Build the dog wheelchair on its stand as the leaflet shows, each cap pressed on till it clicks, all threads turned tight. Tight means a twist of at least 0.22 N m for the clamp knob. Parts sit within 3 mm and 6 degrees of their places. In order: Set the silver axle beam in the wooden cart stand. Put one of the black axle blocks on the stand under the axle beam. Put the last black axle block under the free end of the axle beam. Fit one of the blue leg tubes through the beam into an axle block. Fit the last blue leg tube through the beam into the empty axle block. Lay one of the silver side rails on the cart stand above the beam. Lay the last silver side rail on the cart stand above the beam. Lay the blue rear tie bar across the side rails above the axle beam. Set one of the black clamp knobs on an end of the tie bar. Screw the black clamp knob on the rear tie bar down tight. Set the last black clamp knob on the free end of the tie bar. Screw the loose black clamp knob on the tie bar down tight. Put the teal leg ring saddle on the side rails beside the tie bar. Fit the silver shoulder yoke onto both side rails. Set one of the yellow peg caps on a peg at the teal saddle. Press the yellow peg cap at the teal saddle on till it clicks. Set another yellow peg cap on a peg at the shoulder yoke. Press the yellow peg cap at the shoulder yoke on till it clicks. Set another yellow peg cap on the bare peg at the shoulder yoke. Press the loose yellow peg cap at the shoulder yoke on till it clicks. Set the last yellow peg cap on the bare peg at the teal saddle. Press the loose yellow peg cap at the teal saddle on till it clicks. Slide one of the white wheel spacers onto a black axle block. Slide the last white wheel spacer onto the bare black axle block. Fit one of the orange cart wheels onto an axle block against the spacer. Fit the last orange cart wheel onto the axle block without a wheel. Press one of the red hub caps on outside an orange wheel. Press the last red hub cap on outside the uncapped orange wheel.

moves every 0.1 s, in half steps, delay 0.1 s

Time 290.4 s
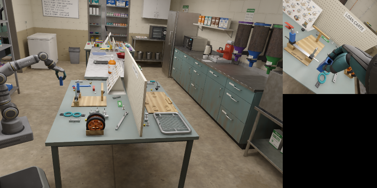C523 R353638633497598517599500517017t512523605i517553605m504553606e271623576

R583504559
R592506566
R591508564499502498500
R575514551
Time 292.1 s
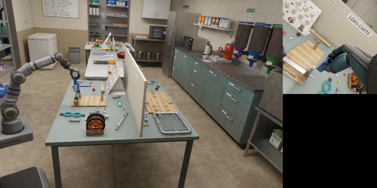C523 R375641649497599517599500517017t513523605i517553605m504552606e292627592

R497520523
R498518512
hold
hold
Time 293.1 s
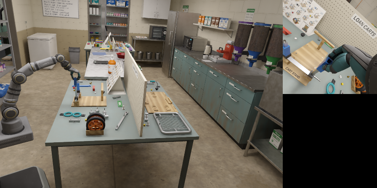C523 R374645653495598518598501520017t513523605i517553605m504552606e292627593

R502514499
R500514500
R500514500
R500514500
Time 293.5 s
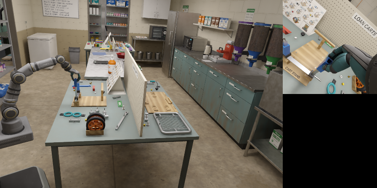C523 R374647653495598518598501520017t513523605i517553605m504552606e292626592

R502514499
R501514497
R501512497
hold
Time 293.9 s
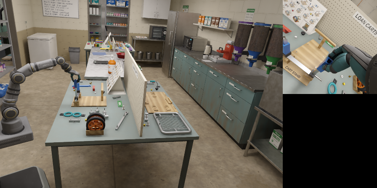C523 R374650653495598518598501520017t513523605i517553605m504553606e291626591

hold
Rt500514496m500495499
hold
hold
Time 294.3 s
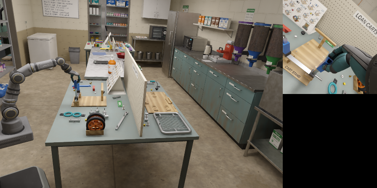C523 R374651653495598518598501520017t513523605i517553605m503553606e290626591

hold
hold
R500498500
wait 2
R500516500
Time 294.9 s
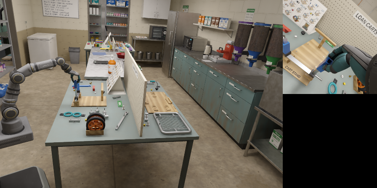C523 R374651653495598518598501520017t512523605i517553605m503553606e290626591

R500532500
R500548500
R502552499
R502554499
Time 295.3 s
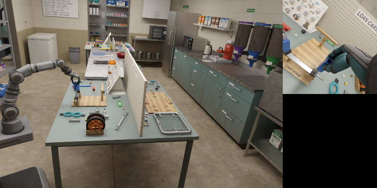C523 R374657653495598518598501520017t512523605i517553605m503553606e289626590

R502554499
R500556500
R500554500
R500550500
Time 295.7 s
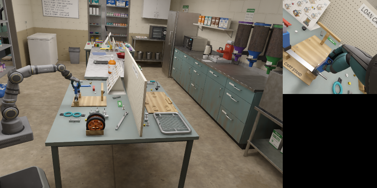C523 R374666653495598517598501520017t512523605i517553605m503553606e288625590

R502542499
R502528499
hold
hold
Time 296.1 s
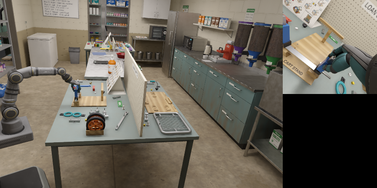C523 R374672653495598518598501520017t512523605i517553605m503553606e288625590

R499502498
hold
hold
hold
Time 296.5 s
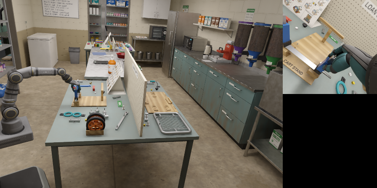C523 R374672653495598518598501520018t513523605i517553605m503553606e288625590

Rt501507498i500496499m500497499
Rt499500500i500499500m500499500
Rt500499500i500501500m500501500
Rt500499500i500502500m500502500
Rt500498500i500502500m500503500
Rt500498500i500503500m500503500
Rt500493500i500508500m500509499
Ri500508500m500509499
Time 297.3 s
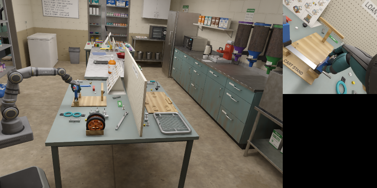C523 R373672653495598518598501520025t512520605i517557606m503557607e288625589

Rm500506499
hold
hold
hold
hold
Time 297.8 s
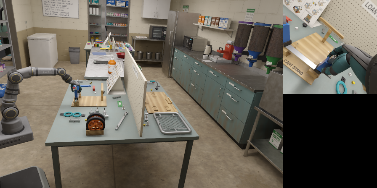C523 R373672653495598518598501520037t512514605i517564606m503564605e288625589

hold
R502488499
R502468495
R503442492
R501418493
R495408483500508500500
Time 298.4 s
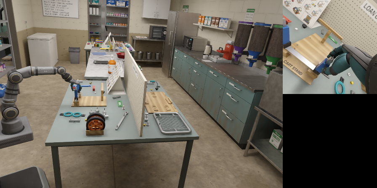C523 R374666653495598518598501520037t512514605i517564606m503564605e288625589

R484412466497520499500
R468430439494538500500
R455456413491554499500
R446476395489566500500
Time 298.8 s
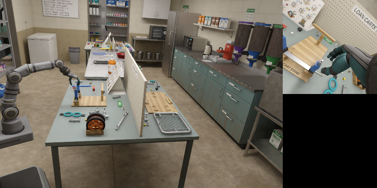C523 R371653646497599516600501507037t512514605i517564606m503564605e284624586

R441490384489574500500
R438494383488576503500
R439498380489578505500
R439498380489578505500
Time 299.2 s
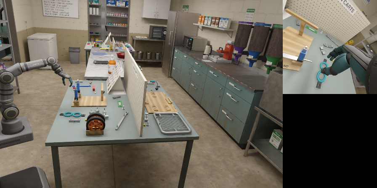C523 R361651628503599511595501467037t512514605i517564606m503564605e275623579

R439498378490576506500
R440498382490574506500
R443498389490572508500
R452500405490562508500
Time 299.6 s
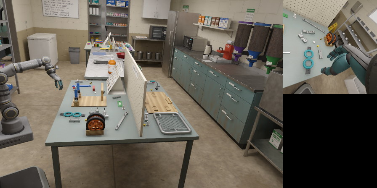C523 R351650608503600505572501431037t512514605i517564606m503564605e269623575

R463500427492548508500
R475500450495532504500
R487500473497518503500
hold
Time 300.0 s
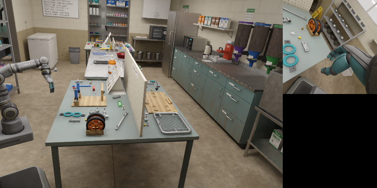C523 R345650596501600501552500414037t512514605i517564606m503564605e266623573

hold
hold
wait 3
R504502500
hold
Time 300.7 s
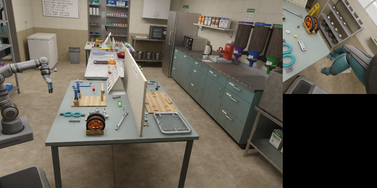C523 R344650595500600500550500413037t512514605i517564606m503564605e267623574

hold
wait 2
R502496499
R502484499e500486500
R502468499e500468500
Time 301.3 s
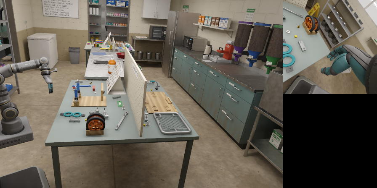C523 R345650595500600500550500413037t512514605i517564606m503564605e267623574

R502450499e500452500
R500436500e503446501
R501436502e503446501
R503440501e503446501
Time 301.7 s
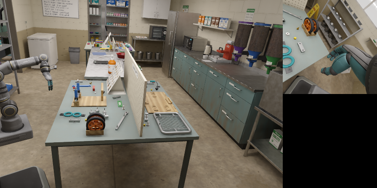C523 R345642595500600500550500413037t512514605i517564606m503564605e267615574

R503446501e500446500
R502446499e500446500
R502446499e500446500
R502448499e500446500
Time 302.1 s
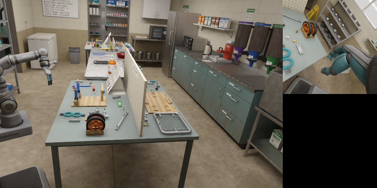C523 R345632596500600500550500413037t512514605i517564606m503564605e267606574

R502450499e500446500
R502458499e497446499
R502472499e497460499
hold
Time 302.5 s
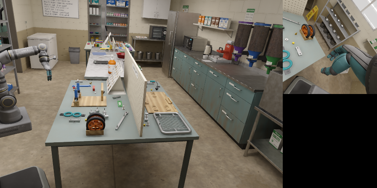C523 R345624595500600500550500413037t512514605i517564606m503564605e267598574

hold
hold
hold
B498498502
B495493505
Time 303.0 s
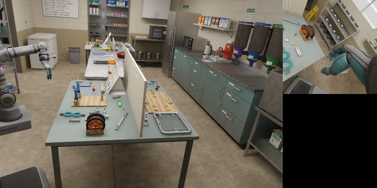C523 R345623595500600500550500413037t512514605i517564606m503564605e267597573

B490487510
B484480515
B479474520
B475468525
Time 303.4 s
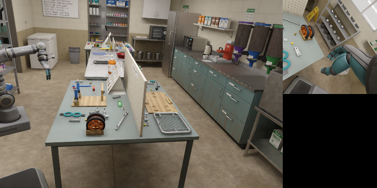C523 R344624592500600500552500415037t512514605i517564606m503564605e266597568

B471463529
B467458533
B464454536
B461450539
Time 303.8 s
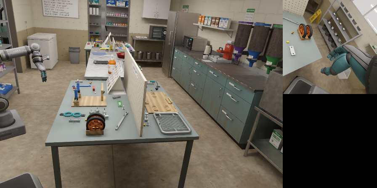C523 R340623577500600500560500420037t512514605i517564606m503564605e266597543

B459446541
B457444543
B456442545
B455441546
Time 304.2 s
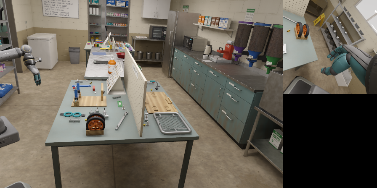C523 R338623558500600500569500428037t512514605i517564606m503564605e269597514

B455441546
B455441545
B456443544
B458445542
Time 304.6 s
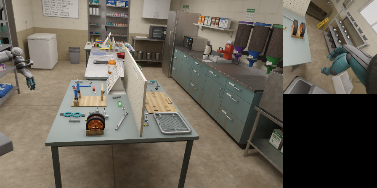C523 R339623537500600500578500438037t512514605i517564606m503564605e275597485

B460448540
R502500504 B462451538
B465455535
B469459532
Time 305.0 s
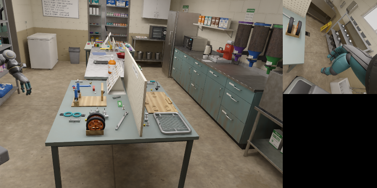C523 R342623519500600500585500447037t512514605i517564606m503564605e284597460

B473465527
B477471523
B481477518
B486483514
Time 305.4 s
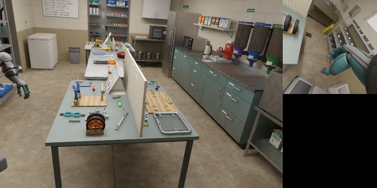C523 R345623508500600500588500453037t512514605i517564606m503564605e290597449

B491489509
hold
B501496502
B503491505
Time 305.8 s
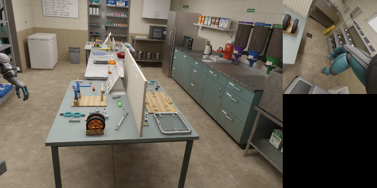C523 R346623504500600500590500456037t512514605i517564606m503564605e293597443

B505482509
B507475513
B510468517
B512462521
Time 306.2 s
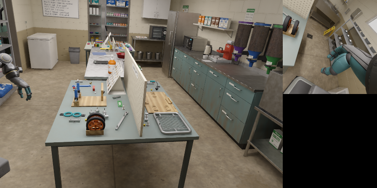C523 R350623505500600500591500458037t512514605i517564606m503564605e299597442

B514455524
B515450527
B517445530
B519441533
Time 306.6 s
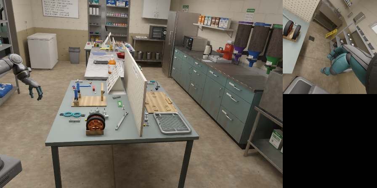C523 R367623508500600500594500465037t512514605i517564606m503564605e324597442

B520437535
B521433536
B522431537
B523429538
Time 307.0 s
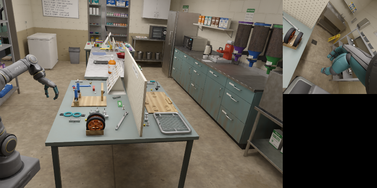C523 R387623514500600500597500475037t512514605i517564606m503564605e352597444

B523429539
B523429540
B523430539
B522430538
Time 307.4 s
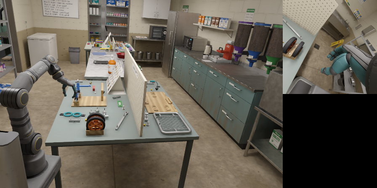C523 R409623524500600500599500486037t512514605i517564606m503564605e382597450

B521432537
B520436535
B519440533
B518444531
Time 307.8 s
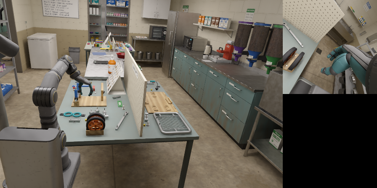C523 R427623533500600500600500496037t512514605i517564606m503564605e403597456

B517448528
B515454525
B512460522
B510467518
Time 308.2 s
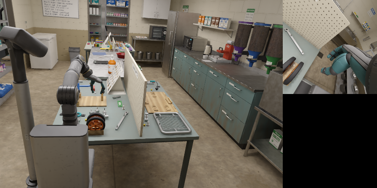C523 R443623544500600500600500505037t512514605i517564606m503564605e428597466

B508473514
B506480511
B503487507
hold
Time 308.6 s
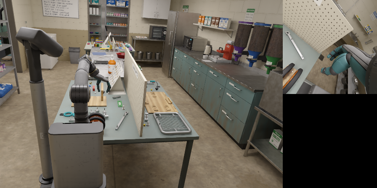C523 R449623550500600500600500509037t512514605i517564606m503564605e436597470

hold
hold
hold
hold
